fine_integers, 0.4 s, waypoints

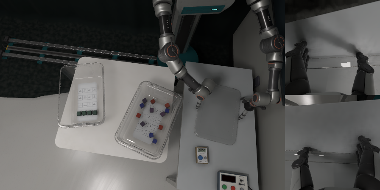R 574 4 665, 0 0 -100, -98 19 0, 126, tips 0 -75 145, 23 74 146, 0 74 147, -23 75 146. L 681 315 666, 0 1 -100, 89 -46 0, 126, tips 0 75 144, 23 -74 146, 0 -74 147, -23 -74 146. Base. Camera 1012 -434 2010, -34 2 -94, 6 100 0
57387,392,66522,19987,-24188,3,12610,0,-7496,14482,2303,7431,14636,0,7416,14656,-2303,7481,14646,68109,31542,66560,-26797,-16279,-9,12610,0,7546,14428,2303,-7394,14642,0,-7393,14650,-2303,-7440,14633,0,0,0

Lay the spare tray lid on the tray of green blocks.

57412,792,66322,20187,-24106,-69,10832,0,-6207,14896,2303,6709,14854,0,6760,14864,-2303,6735,14845,68115,31081,66535,-26928,-16124,100,11063,0,6159,14909,2303,-6729,14869,0,-6715,14877,-2303,-6791,14885,-15,-55,2
